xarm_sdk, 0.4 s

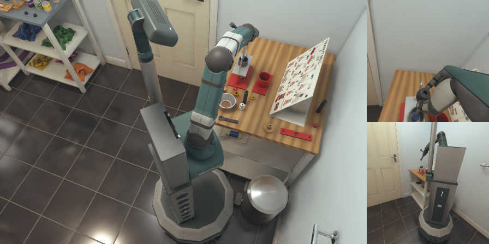R 526 424 1035, -9 35 -93, 97 24 0, 19, tips 16 23 124, 15 67 126, 7 45 63. Base. Camera -174 -508 2125, 16 49 -86, 92 -40 -6
arm.set_servo_cartesian([526.5, 424.0, 1035.1, -179.8, -20.9, 104.0])
arm.set_gripper_position(165)
arm.move_thumb(15.6, 22.6, 124.4)
arm.move_index(15.3, 67.2, 125.6)
arm.move_middle(6.6, 45.2, 62.5)
base.move(0.0, 0.0, 0.0)

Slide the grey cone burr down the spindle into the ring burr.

arm.set_servo_cartesian([526.8, 423.8, 1025.2, -179.8, -20.9, 103.9])
arm.set_gripper_position(34)
arm.move_thumb(17.4, 40.8, 120.3)
arm.move_index(17.9, 48.9, 120.3)
arm.move_middle(6.7, 44.5, 62.6)
